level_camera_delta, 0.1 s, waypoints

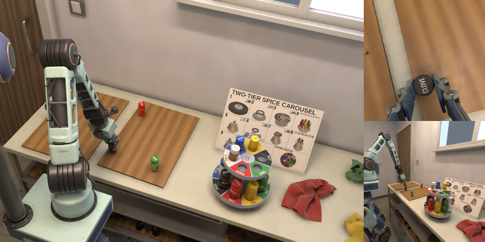R -235 1213 1143, 13 94 33, 93 0 -37, 33. Base. Camera 1302, 4 68 73, 100 -6 0

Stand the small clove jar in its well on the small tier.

R512484496500500500493 B500500500
